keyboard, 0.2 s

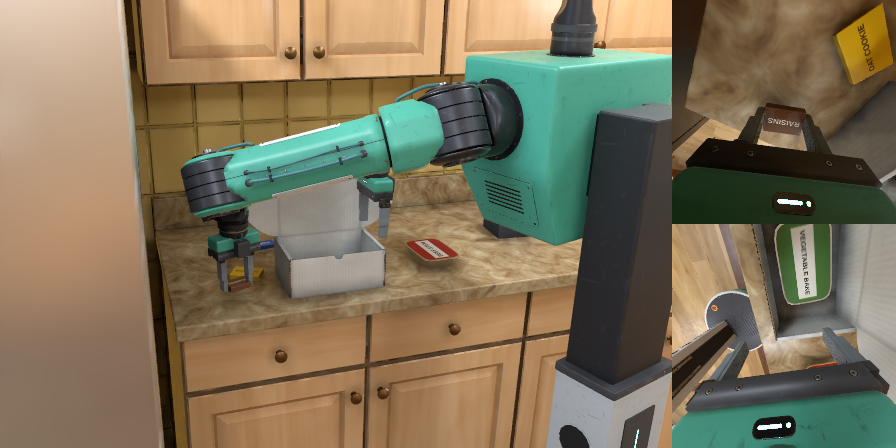R 94 548 1524, -1 100 -1, -34 0 94, 110. L -224 662 1432, 1 100 1, 78 -1 62, 54. Base. Camera 710, 0 34 94, 100 -1 0

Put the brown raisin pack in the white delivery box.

R> s1 L> d3 r6 w2 x2
